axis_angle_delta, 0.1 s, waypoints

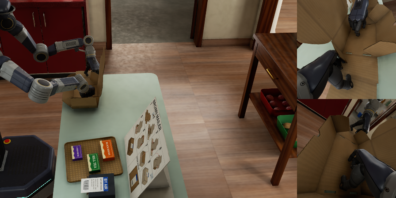R 497 -32 742, 1 0 -100, 26 96 1, 34, tips 16 13 109, 15 81 110, 6 43 74, -10 40 66, -22 39 59. L 522 184 746, -28 -12 -95, -59 81 8, 26, tips 16 -18 106, 16 -75 107, 6 -43 74, -10 -40 66, -21 -39 59. Base. Camera 599 -1757 2054, 12 79 -60, 99 -13 4

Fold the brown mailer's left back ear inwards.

right position: -0.2 -0.2 -1.1; rotation: 0.22 0.87 0.44 0.7; gripper: 3.9; thumb: 0.2 -0.3 0.3; index: -0.1 0.6 0.2; middle: 0.0 0.0 0.0; ring: 0.0 0.0 0.0; little: 0.0 0.0 0.0
left position: -1.5 -2.2 -0.3; rotation: 0.26 -0.90 -0.35 13.9; gripper: 2.5; thumb: 0.0 0.0 0.0; index: 0.0 0.1 0.1; middle: 0.0 0.0 0.0; ring: 0.0 0.0 -0.1; little: 0.1 0.0 0.0
base: 0.0 0.0 0.0
